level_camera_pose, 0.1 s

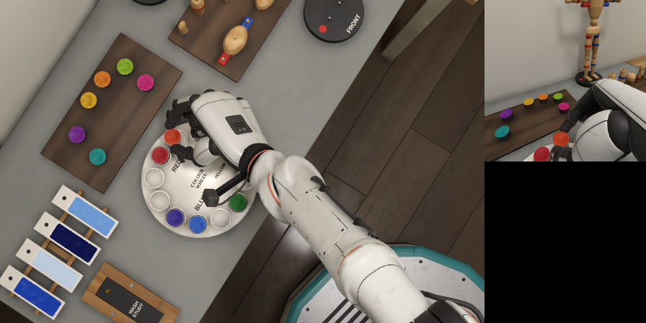R -124 1294 132, -58 81 -10, -22 -3 98, 12, tips 22 44 176, 22 90 178, 10 64 89, -14 60 80, -31 59 73. Base. Camera 1357, 0 100 7, 100 0 0
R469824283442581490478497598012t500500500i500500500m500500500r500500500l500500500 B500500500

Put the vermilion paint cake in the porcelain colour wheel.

R470824283442581492481497598000t500506499i500494499r500501500l501500500
